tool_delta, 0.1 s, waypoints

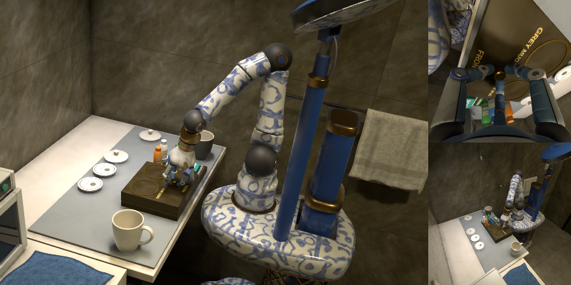R -38 888 1300, -20 98 6, -94 -21 28, 21, tips 0 -19 144, 15 10 144, -16 10 144. Base. Camera 1798, 6 48 87, 99 -11 0

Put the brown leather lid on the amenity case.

R500504488500500500499t500501500i499499500m500500500 B500500500
